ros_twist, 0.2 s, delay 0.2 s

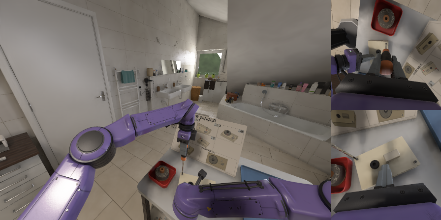R 487 -40 56, 65 -21 -73, -32 -95 -1, 0. L 569 27 211, 0 0 -100, 98 -21 0, 29. Base. Camera 138 21 590, 90 21 -38, 23 -97 0

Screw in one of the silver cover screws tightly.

right_twist: {linear: {x: 0.000, y: 0.000, z: 0.000}, angular: {x: 0.00, y: 0.00, z: 0.00}}
right_gripper: {position: 0.000}
left_twist: {linear: {x: 0.007, y: 0.003, z: -0.023}, angular: {x: -0.01, y: 0.03, z: -0.55}}
left_gripper: {position: 0.000}
cmd_vel: {linear: {x: 0.000, y: 0.000}, angular: {z: 0.00}}
